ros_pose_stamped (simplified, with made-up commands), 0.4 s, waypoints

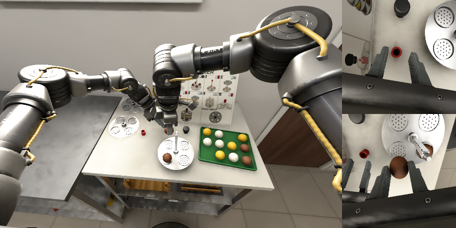R 487 50 148, 0 0 -100, -97 -25 0, 32. L 594 84 63, -7 -57 -82, -99 12 0, 38. Base. Camera 131 8 583, 71 7 -70, 9 -100 0
right_pose: {position: {x: 0.4868, y: 0.0501, z: 0.1482}, orientation: {x: -0.790, y: 0.614, z: -0.001, w: 0.001}}
right_gripper: {position: 0.0323}
left_pose: {position: {x: 0.5940, y: 0.0837, z: 0.0633}, orientation: {x: 0.634, y: -0.713, z: 0.198, w: 0.226}}
left_gripper: {position: 0.0377}
base: {forward: 0.0000, left: 0.0000, turn_left: 0.000}

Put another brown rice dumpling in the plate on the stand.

right_pose: {position: {x: 0.4872, y: 0.0536, z: 0.0865}, orientation: {x: -0.714, y: 0.700, z: -0.002, w: 0.001}}
right_gripper: {position: 0.0305}
left_pose: {position: {x: 0.5938, y: 0.0833, z: 0.0633}, orientation: {x: 0.634, y: -0.713, z: 0.197, w: 0.226}}
left_gripper: {position: 0.0385}
base: {forward: 0.0001, left: 0.0000, turn_left: 0.000}
